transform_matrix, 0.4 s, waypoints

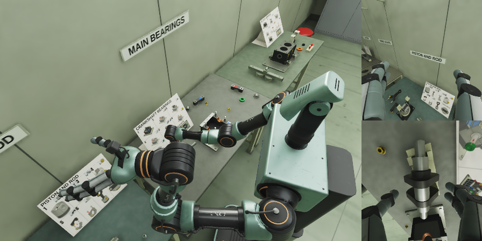R 572 -179 127, -10 -16 -98, 84 -54 0, 95, tips 0 -57 145, 12 56 146, -12 55 147. L 557 352 878, 95 25 -17, 25 -97 -6, 126, tips 0 75 145, 12 -74 147, -12 -74 147. Base. Camera 226 481 1315, 28 -58 -77, -93 -36 -7
right matrix: 0.529 0.842 -0.104 0.572 0.827 -0.539 -0.158 -0.179 -0.189 -0.002 -0.982 0.127; gripper: 0.095; thumb: 0.000 -0.057 0.145; index: 0.012 0.056 0.146; middle: -0.012 0.055 0.147
left matrix: 0.175 0.249 0.953 0.557 -0.013 -0.967 0.255 0.352 0.984 -0.057 -0.166 0.878; gripper: 0.126; thumb: 0.000 0.075 0.145; index: 0.012 -0.074 0.147; middle: -0.012 -0.074 0.147
base: 0.000 0.000 0.000

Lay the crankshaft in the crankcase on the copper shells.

right matrix: 0.530 0.842 -0.101 0.569 0.827 -0.539 -0.156 -0.186 -0.186 0.000 -0.983 0.088; thumb: 0.000 -0.057 0.146; index: 0.012 0.055 0.147; middle: -0.012 0.056 0.147
left matrix: 0.173 0.249 0.953 0.557 -0.013 -0.967 0.255 0.352 0.985 -0.056 -0.164 0.878
